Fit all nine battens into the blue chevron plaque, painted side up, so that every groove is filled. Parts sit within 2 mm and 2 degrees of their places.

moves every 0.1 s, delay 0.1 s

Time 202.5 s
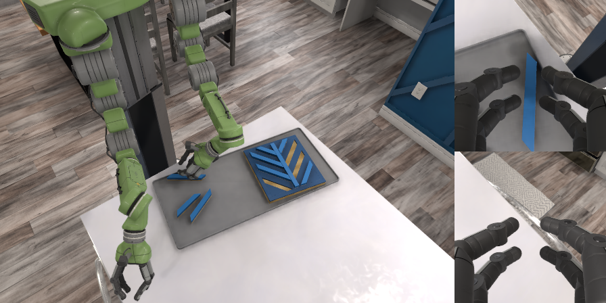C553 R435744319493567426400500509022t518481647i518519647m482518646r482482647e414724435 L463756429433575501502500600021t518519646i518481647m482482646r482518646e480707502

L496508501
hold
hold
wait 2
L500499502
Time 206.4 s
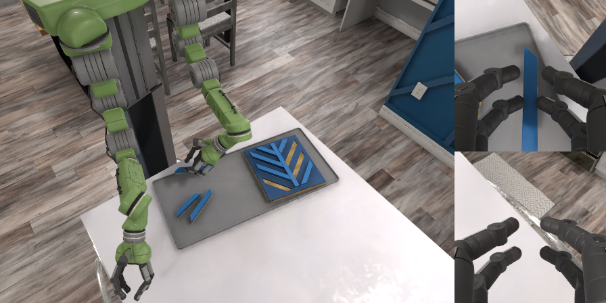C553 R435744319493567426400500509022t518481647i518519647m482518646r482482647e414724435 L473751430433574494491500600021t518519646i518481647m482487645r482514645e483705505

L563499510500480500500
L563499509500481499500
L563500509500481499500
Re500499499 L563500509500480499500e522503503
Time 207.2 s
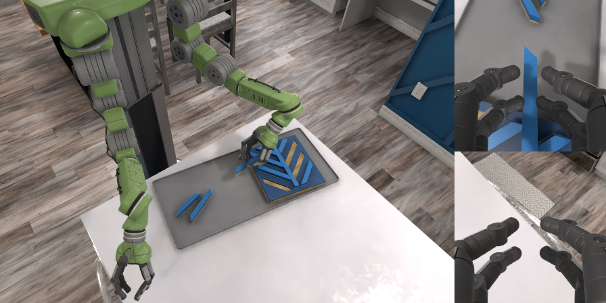C553 R435744319493567426400500509022t518481647i518519647m482518646r482482647e414724435 L529750435448574458437500578021t518519646i518481647m482487645r482514645e502704509

L561500509500481499500
L557500508500482499500
L551499507500483499500
L545499506500485499500
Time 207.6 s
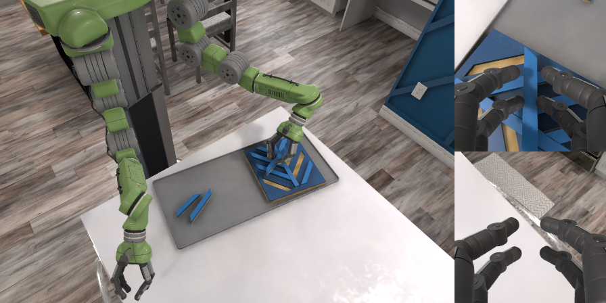C553 R435744319493567426400500509022t518481647i518519647m482518646r482482647e414724435 L554751438460574446419499559021t518519646i518481647m482487645r482514645e513702510

L537501505500488499500
L530502504500490499500
L522504503500493499500
L514505502500495499500
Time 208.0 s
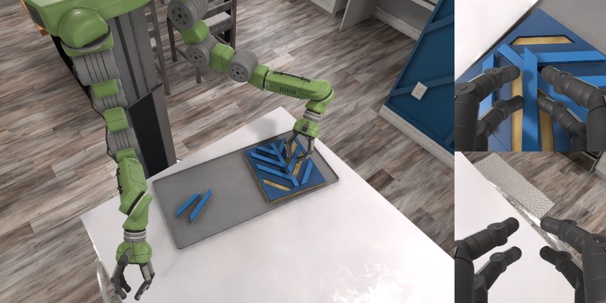C553 R435744319493567426400500509022t518481647i518519647m482518646r482482647e414724435 L568751439468574441411499547021t518519646i518481647m482487645r482514645e519701510

L506503502
hold
L499499501
hold
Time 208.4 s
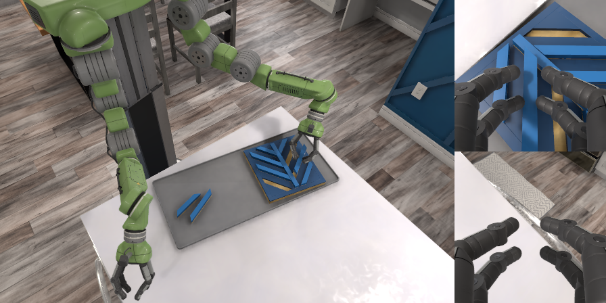C553 R435744319493567426400500509022t518481647i518519647m482518646r482482647e414724435 L573753440471574440410500543021t518519646i518481647m482487645r482514645e520701510

L499500500
L499503500
L499507499
L498509499
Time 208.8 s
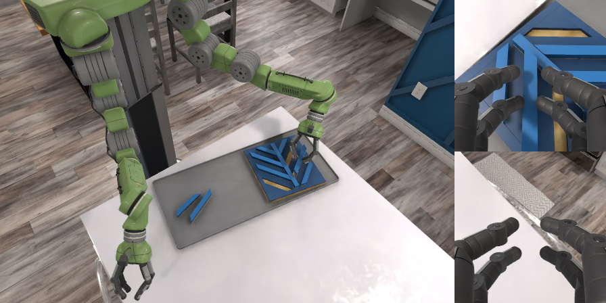C553 R435744319493567426400500509022t518481647i518519647m482518646r482482647e414724435 L573754439471574439410500543021t518519646i518481647m482487645r482514645e520701510

L498509499
L498506499
L498504500
L499502500
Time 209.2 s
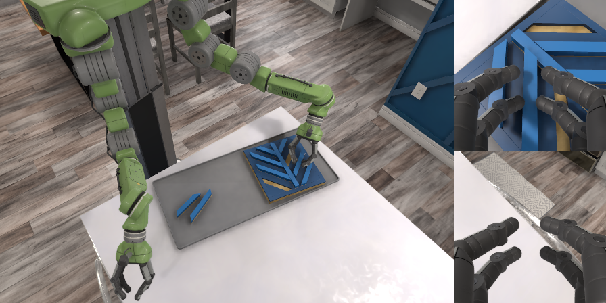C553 R435744319493567426400500509022t518481647i518519647m482518646r482482647e414724435 L572757439471574440410500543021t518519646i518481647m482487645r482514645e520702510

L499503501
L500502501
L499502501
hold
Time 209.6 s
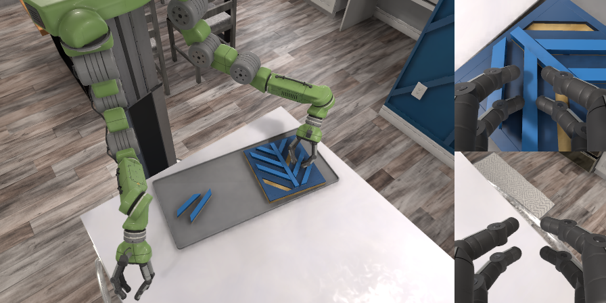C553 R435744319493567426400500509022t518481647i518519647m482518646r482482647e414724435 L572758439471574439410500543021t518519646i518481647m482487645r482514645e521703510

L499500501
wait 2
Lm500492500r500505500
Lm500491499r500508500
Lr500510499
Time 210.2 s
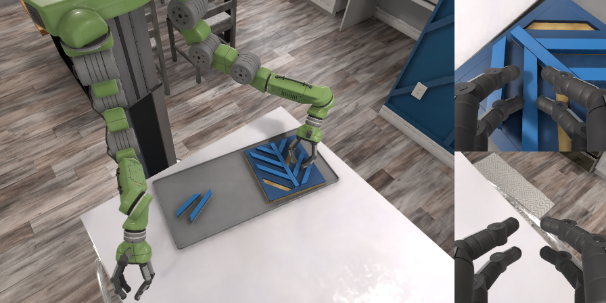C553 R435744319493567426400500509022t518481647i518519647m482518646r482482647e414724435 L572759439471574439410500543021t518519646i518481647m482484644r482515645e521703510

Lm500494500r500506500
Lm500500502r500499501
Lm500503502r500496502
Lm500505502
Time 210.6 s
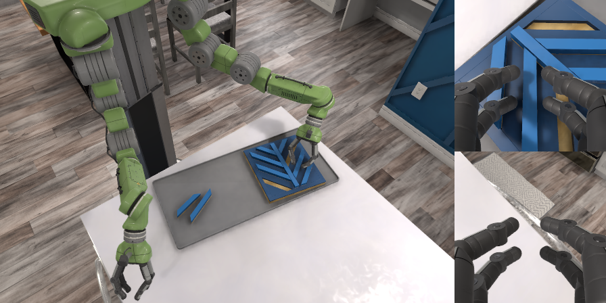C553 R435744319493567426400500509022t518481647i518519647m482518646r482482647e414724435 L572759439471574439410500543021t518519646i518481647m482478645r482522645e521703510

Lm500505501
Lm500502501r500498500
Lr500499500
hold
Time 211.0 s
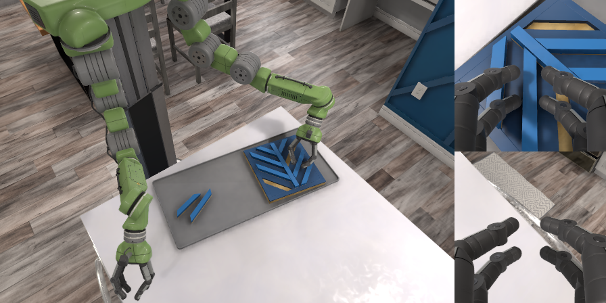C553 R435744319493567426400500509022t518481647i518519647m482518646r482482647e414724435 L572759439471574439410500543021t518519646i518481647m482482647r482518646e521703510

hold
hold
hold
L498499500
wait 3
L499491501
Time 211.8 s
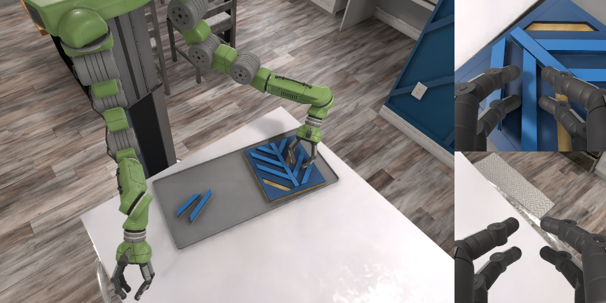C553 R435744319493567426400500509022t518481647i518519647m482518646r482482647e414724435 L572759438471574439410500543021t518519646i518481647m482482647r482518646e520703510

L496484500
L483481494500501500500
L468485489500502500500
Re501499499 L455490483500503500500e471511498
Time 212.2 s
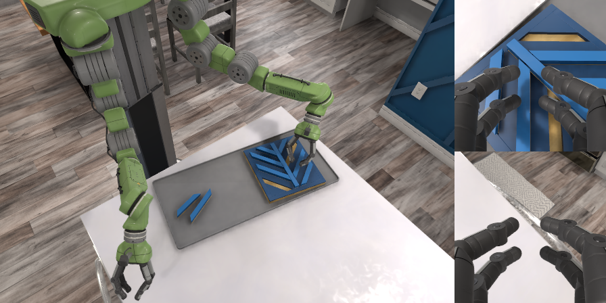C553 R435744319493567426400500509022t518481647i518519647m482518646r482482647e414724435 L566752436471574440410500544021t518519646i518481647m482482647r482518646e515703510

L447495480500504500500e468513498
L443498477500505500500e468512498
Re501504497 L443499477500505500500e483505498
L443500478500505501500
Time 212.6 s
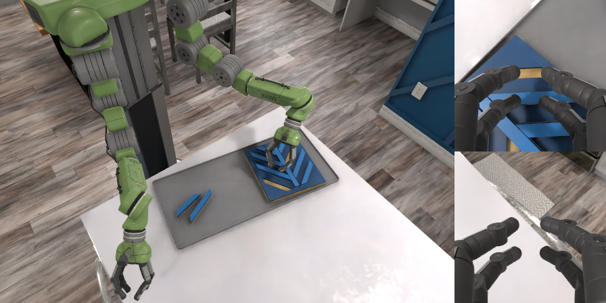C553 R435744319493567426400500509022t518481647i518519647m482518646r482482647e414723435 L546751428469575442412501548021t518519646i518481647m482482647r482518646e504707510

L442500478500504501500
L442499478500504500500
L443499478500505500500
L443499478500505500500
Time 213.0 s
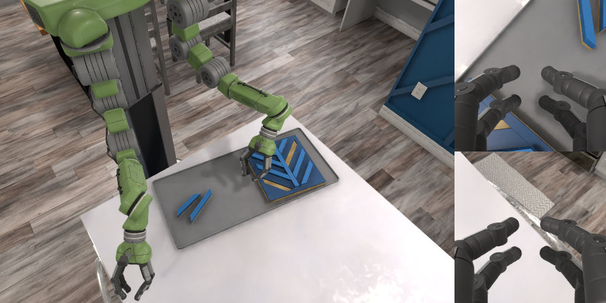C553 R435744319493567426400500509022t518481647i518519647m482518646r482482647e414724435 L522751419465576445415500553021t518519646i518481647m482482647r482518646e492709511

L443500478500505501500
L443500478499505501500
L444499479499505500500
L444499479500504500500
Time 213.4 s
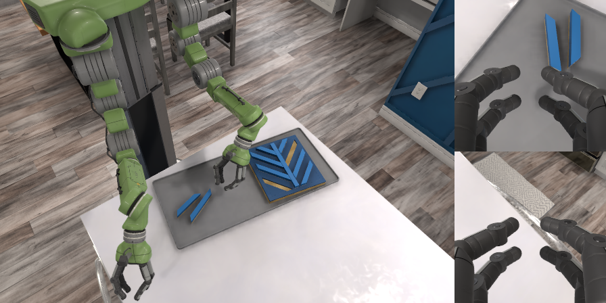C553 R435744319493567426400500509022t518481647i518519647m482518646r482482647e414724435 L495751409461576447420501560021t518519646i518481647m482482647r482518646e482711510

L445500479500504501500
L450501481500504501500
L456503484500504500500
L465507487499503500500
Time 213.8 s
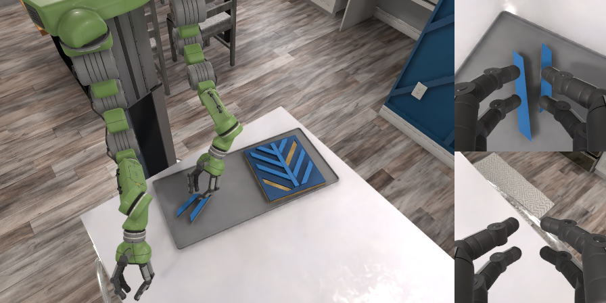C553 R435744319493567426400500509022t518481647i518519647m482518646r482482647e414724435 L474752401458576450423500564021t518519646i518481647m482482647r482518646e477711506

L473511490499502500500
L483512495
L491511499500501500500
L497507501
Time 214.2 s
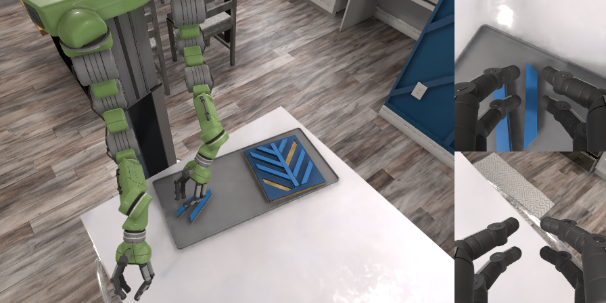C553 R435744319493567426400500509022t518481647i518519647m482518646r482482647e414724435 L465757398457576451425500566021t518519646i518481647m482482647r482518646e475712505

hold
hold
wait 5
L500504503
L499509503
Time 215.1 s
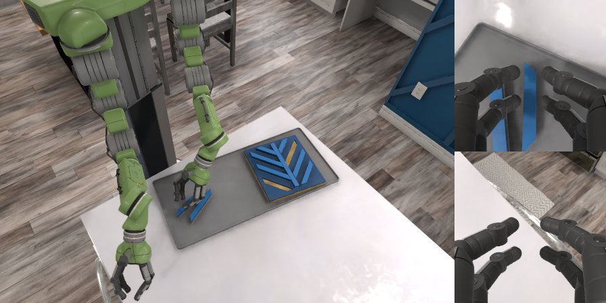C553 R435744319493567426400500509022t518481647i518519647m482518646r482482647e414724435 L465758398457576451425500566021t518519646i518481647m482482647r482518646e475712505

L499511503
L499509502
L500507502
L500505501
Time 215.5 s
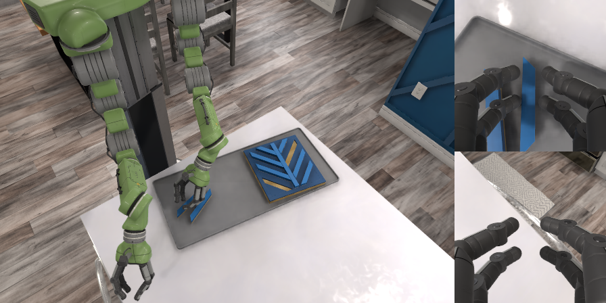C553 R435744319493567426400500509022t518481647i518519647m482518646r482482647e414724435 L465762399457576451425500566021t518519646i518481647m482482647r482518646e475714505

L500502501
hold
hold
Lm500516494r500483494
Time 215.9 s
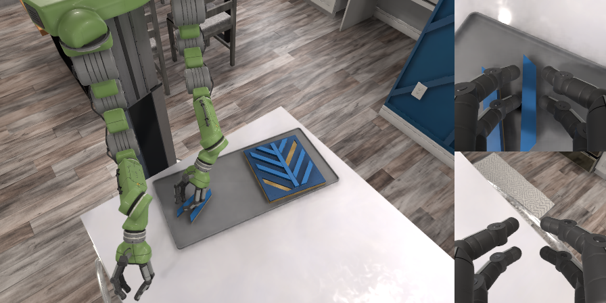C553 R435744319493567426400500509022t518481647i518519647m482518646r482482647e414724435 L465763399457576451425500566021t518519646i518481647m482482647r482518646e475714505

Lm500518493r500482493
Lm500517492r500483492
Lm500517492r500483492
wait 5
L500493502
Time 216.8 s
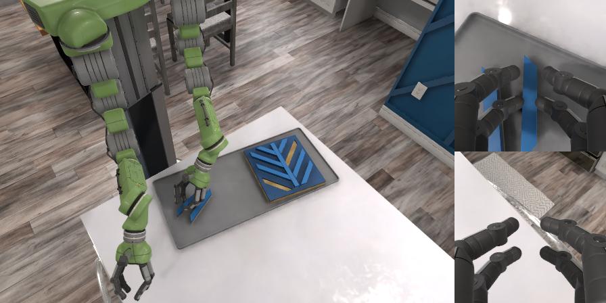C553 R435744319493567426400500509022t518481647i518519647m482518646r482482647e414724435 L465763399457576451425500566021t518519646i518481647m482486645r482513645e475714505

L500486502
L503476502499497500500
L509472504500494500500
L523475507500486500500
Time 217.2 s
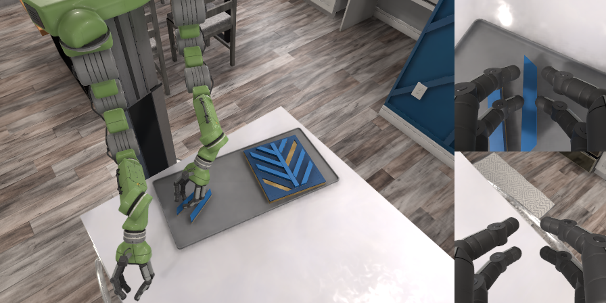C553 R435744319493567426400500509022t518481647i518519647m482518646r482482647e414724435 L466758399458576450424500565021t518519646i518481647m482486645r482513645e475713506

L536482509500477501500
L544491512500472500500
L547495513500470500500
L548499513500469500500
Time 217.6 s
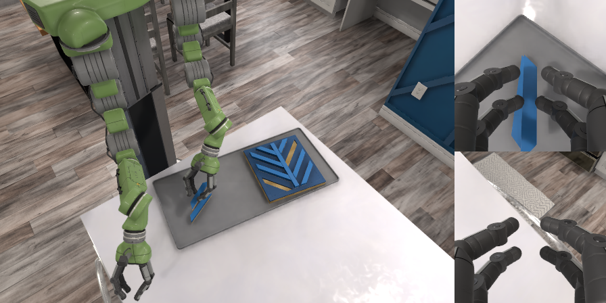C553 R435744319493567426400500509022t518481647i518519647m482518646r482482647e414724435 L482750402476576439407500536021t518519646i518481647m482486645r482513645e475712515

L548499512500468500500
L548500512500468499500
L549500512500468499500
L549500512500468499500
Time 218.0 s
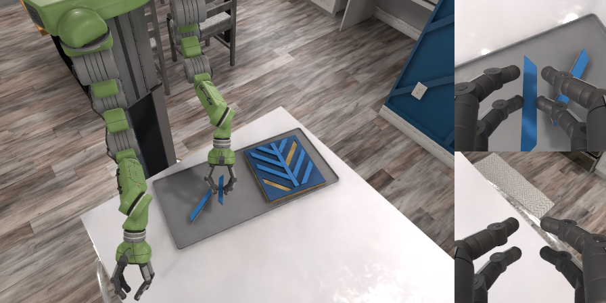C553 R435744319493567426400500509022t518481647i518519647m482518646r482482647e414724435 L503750406505576435400499492021t518519646i518481647m482486645r482513645e474712519

L548499513500468499500
L548499513500469499500
L548500513500469499500
L547500512500469499500
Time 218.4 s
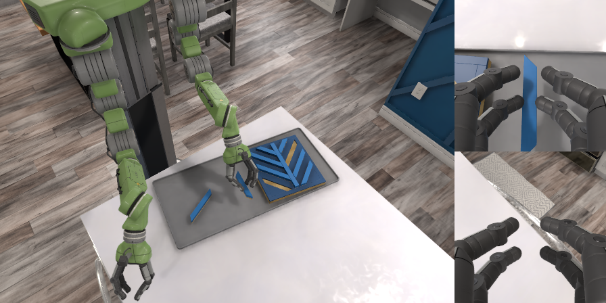C553 R435744319493567426400500509022t518481647i518519647m482518646r482482647e414724435 L521750410529576442411499455021t518519646i518481647m482486645r482513645e475711518

L544500512500471499500
L539500511500474500500
L534500510501477500500
L528501508501481499500
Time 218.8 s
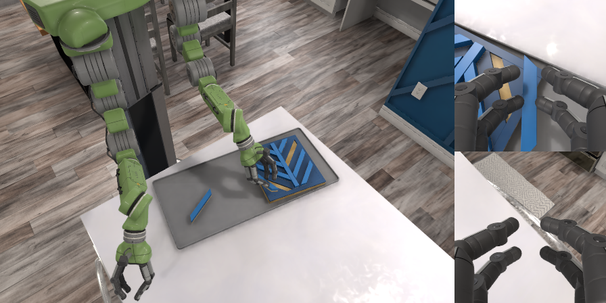C553 R435744319493567426400500509022t518481647i518519647m482518646r482482647e414724435 L542750415551576460439499421021t518519646i518481647m482486645r482513645e479710509

L523502507500484499500
L517504507500489500500
L511504505500492500500
L506503503
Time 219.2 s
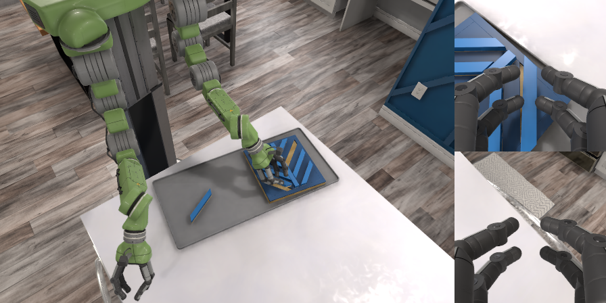C553 R435744319493567426400500509022t518481647i518519647m482518646r482482647e414724435 L551752417558576472456500410021t518519646i518481647m482486645r482513645e482709505

hold
hold
hold
hold
L499504501
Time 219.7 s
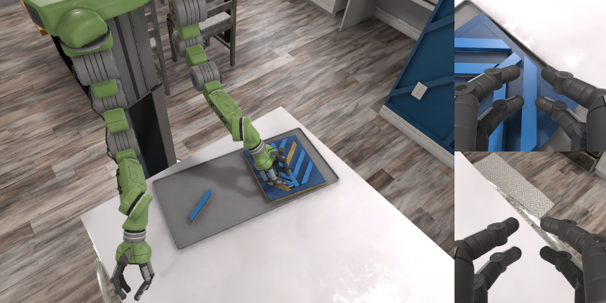C553 R435744319493567426400500509022t518481647i518519647m482518646r482482647e414724435 L552752417559576473458500409021t518519646i518481647m482486645r482513645e482709504

L499508501
L499510501
L500509501
L500507502
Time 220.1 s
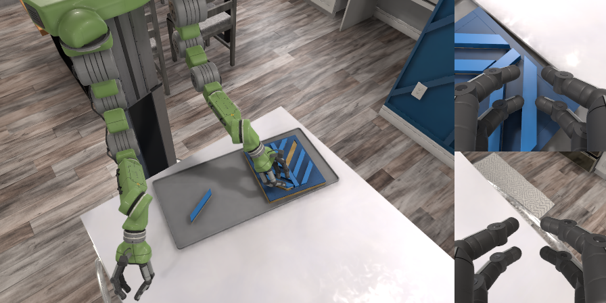C553 R435744319493567426400500509022t518481647i518519647m482518646r482482647e414724435 L552756417559576473458500409021t518519646i518481647m482486645r482513645e482710504

L500504502
L500502501
L500503501
L500503501
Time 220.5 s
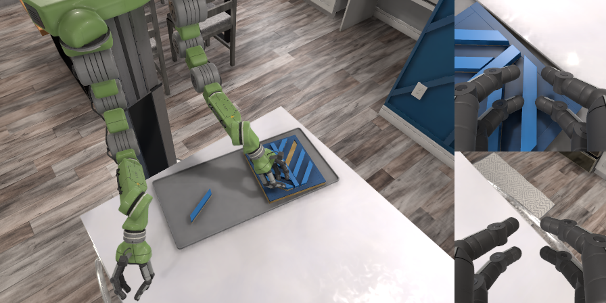C553 R435744319493567426400500509022t518481647i518519647m482518646r482482647e414724435 L552758417559576473458500409021t518519646i518481647m482486645r482513645e482710504

L499503502
hold
hold
L500499501
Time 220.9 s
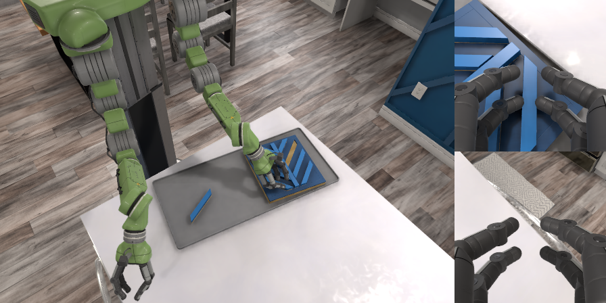C553 R435744319493567426400500509022t518481647i518519647m482518646r482482647e414724435 L552759417559576473458500409021t518519646i518481647m482486645r482513645e482711505

hold
Lm500496500r500505500
Lm500493500r500510500
Lm500491500r500509499
Lm500494500r500508499
Lm500500501r500500501
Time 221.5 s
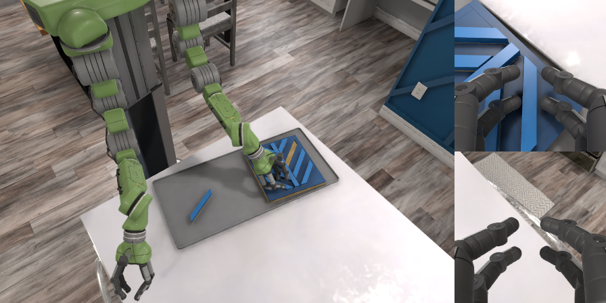C553 R435744319493567426400500509022t518481647i518519647m482518646r482482647e414724435 L552759417559576473458500409021t518519646i518481647m482479645r482521644e482711504

Lm500503501r500497502
Lm500504501r500495502
hold
hold
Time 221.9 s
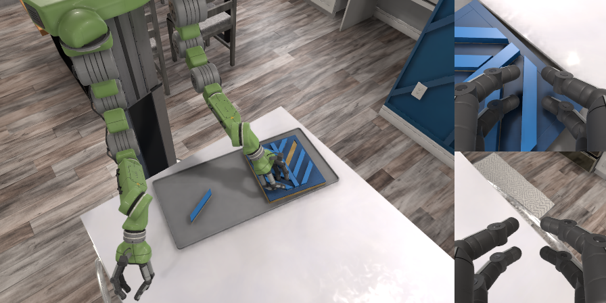C553 R435744319493567426400500509022t518481647i518519647m482518646r482482647e414724435 L552759417559576473458500409021t518519646i518481647m482481646r482520646e482711504

hold
L499492501
L497484501500502500500
L488481498499509500500
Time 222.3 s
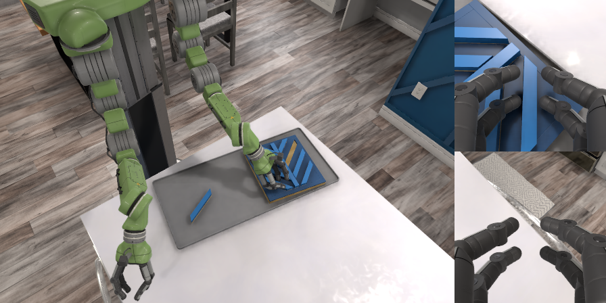C553 R435744319493567426400500509022t518481647i518519647m482518646r482482647e414724435 L552757417559576473458500409021t518519646i518481647m482482646r482518646e482710505

L477484495499516500500
L467489492500522499500
L461493489500527499500
L458498488499529500500
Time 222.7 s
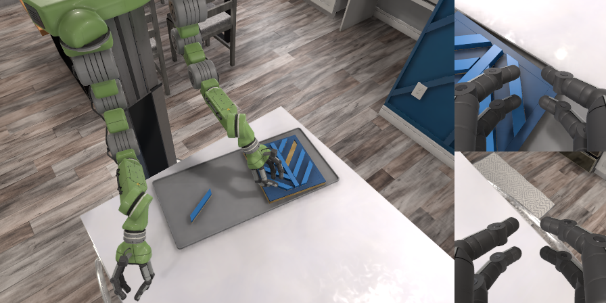C553 R435744319493567426400500509022t518481647i518519647m482518646r482482647e414724435 L541752414551575459437501422021t518519646i518481647m482482646r482518646e478711512

L458500488499530500500
L458500488499530500500
L457499488500530500500
L457499489499530500500
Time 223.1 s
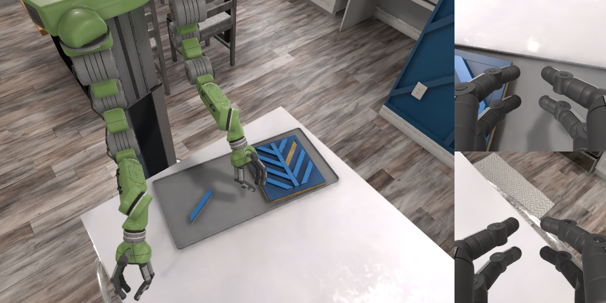C553 R435744319493567426400500509022t518481647i518519647m482518646r482482647e414724435 L523751408530575441411501455021t518519646i518481647m482482646r482518646e475712517

L457500489499530501500
L457500489499530501500
L457500488500530501500
L458500489500530501500
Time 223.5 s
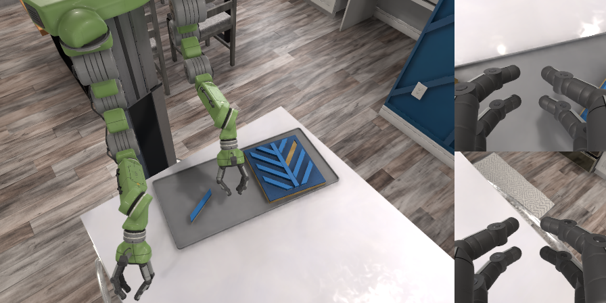C553 R435744319493567426400500509022t518481647i518519647m482518646r482482647e414724435 L506751404507574434400501490021t518519646i518481647m482482646r482518646e475712518

L459500489499529501500
L462501490499527501500
L467504492500524501500
L473507493500519501500
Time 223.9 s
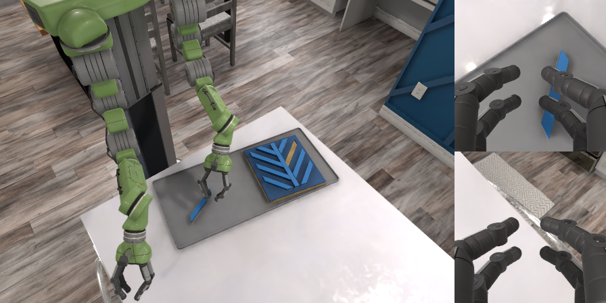C553 R435744319493567426400500509022t518481647i518519647m482518646r482482647e414724435 L487752399477574437406500534021t518519646i518481647m482482646r482518646e477711511

L478511495500515501500
L486512497499510500500
L492511500499506500500
L497507501
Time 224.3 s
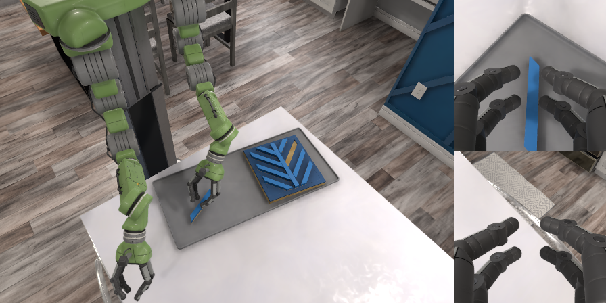C553 R435744319493567426400500509022t518481647i518519647m482518646r482482647e414724435 L479757397466574442414500552021t518519646i518481647m482482646r482518646e477712507

hold
L500500502
L500500502
hold
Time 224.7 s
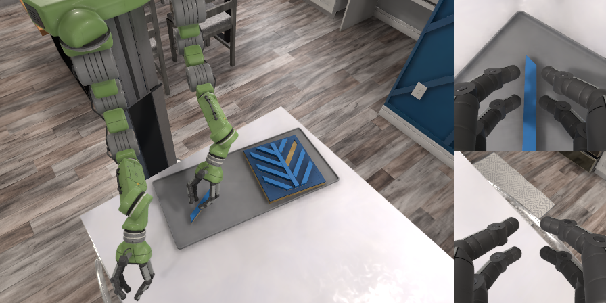C553 R435744319493567426400500509022t518481647i518519647m482518646r482482647e414724435 L478758397465574442415500553021t518519646i518481647m482482646r482518646e477712507

hold
L500504501
L500509502
L500511502
L500509502
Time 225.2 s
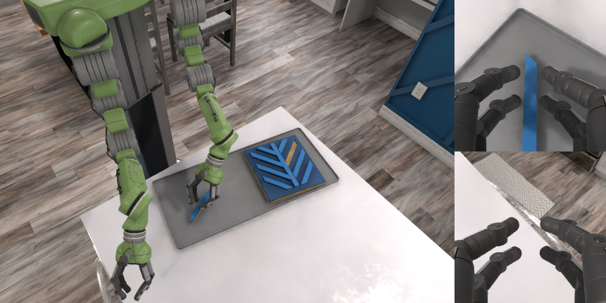C553 R435744319493567426400500509022t518481647i518519647m482518646r482482647e414724435 L478760397465574442415500552021t518519646i518481647m482482646r482518646e477713507

L500507501
L499505501
hold
hold
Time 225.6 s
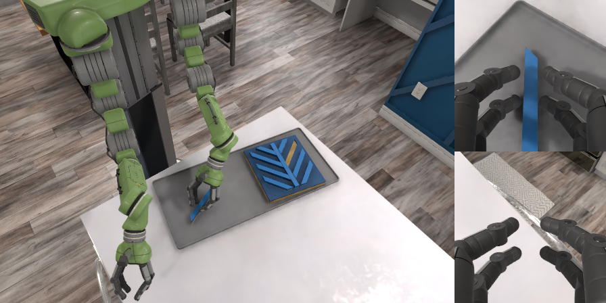C553 R435744319493567426400500509022t518481647i518519647m482518646r482482647e414724435 L478764397465574442415500552021t518519646i518481647m482482646r482518646e477714507

hold
Lm500517494r500485496
Lm500518493r500482493
Lm500517492r500483492
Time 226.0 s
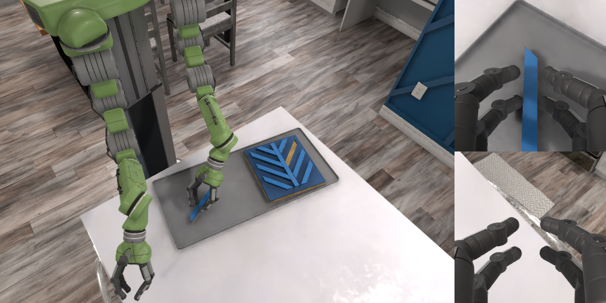C553 R435744319493567426400500509022t518481647i518519647m482518646r482482647e414724435 L478764397465574442415500552021t518519646i518481647m482487645r482515646e477714507

Lm500517492r500483492
hold
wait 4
L500493502
L501486502
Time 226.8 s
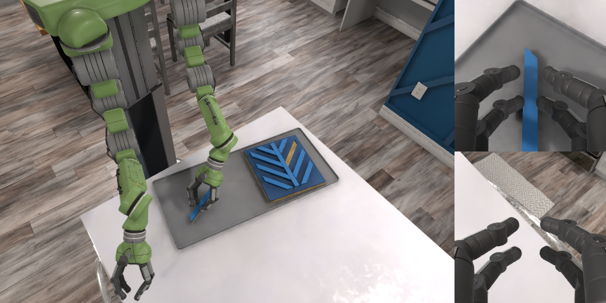C553 R435744319493567426400500509022t518481647i518519647m482518646r482482647e414724435 L478763397465574442415500552021t518519646i518481647m482487645r482514645e477714507

L503477503
L508472507
L522474516501499500500
L535482525
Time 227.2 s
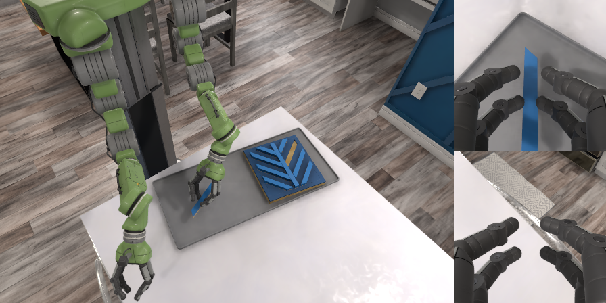C553 R435744319493567426400500509022t518481647i518519647m482518646r482482647e414724435 L482753400465574442414500552021t518519646i518481647m482487645r482514645e478711509

L545490532500498500500
L550496535
L552499536500498500500
L552500535500498500500
